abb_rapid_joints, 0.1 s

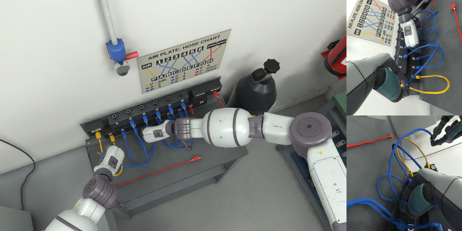R joints 88 23 -112 76 55 -9 -17, 811 55 826, 59 3 -80, 3 100 5, 0, tips 19 44 152, 24 73 155, 9 56 78. L joints 63 60 -69 112 28 -46 5, 716 265 960, 49 33 -81, -62 78 -5, 1, tips 23 -43 153, 24 -74 154, 9 -56 78. Torso joints 546. Base. Camera 347 153 2059, 36 -17 -92, -37 -93 2
T_ROB_R: MoveAbsJ [87.8,23.2,-112.0,76.0,54.6,-9.2,-17.2], vmax, fine, tool0;
T_ROB_R: g_MoveTo 0.0;
T_ROB_R: Set_thumb [19.5,44.4,152.4];
T_ROB_R: Set_index [24.0,73.1,154.9];
T_ROB_R: Set_middle [8.9,55.5,78.2];
T_ROB_L: MoveAbsJ [63.2,59.6,-68.9,112.1,28.2,-45.6,5.2], vmax, fine, tool0;
T_ROB_L: g_MoveTo 1.4;
T_ROB_L: Set_thumb [23.0,-43.2,153.0];
T_ROB_L: Set_index [24.3,-73.7,154.5];
T_ROB_L: Set_middle [8.9,-56.2,78.5];
Set_torso [545.8];
Set_base [0.0,0.0,0.0];

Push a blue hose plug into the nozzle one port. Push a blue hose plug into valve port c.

T_ROB_R: MoveAbsJ [89.7,21.7,-115.4,74.0,58.0,-7.1,-17.5], vmax, fine, tool0;
T_ROB_R: Set_thumb [25.9,80.1,136.6];
T_ROB_R: Set_index [31.4,36.1,136.9];
T_ROB_R: Set_middle [8.6,54.9,79.4];
T_ROB_L: MoveAbsJ [63.2,59.4,-69.0,111.8,28.4,-45.5,5.0], vmax, fine, tool0;
T_ROB_L: g_MoveTo 0.0;
T_ROB_L: Set_thumb [25.4,-59.4,147.9];
T_ROB_L: Set_index [26.8,-57.5,148.6];
T_ROB_L: Set_middle [8.9,-56.2,77.8];
Set_base [0.2,0.0,0.0];
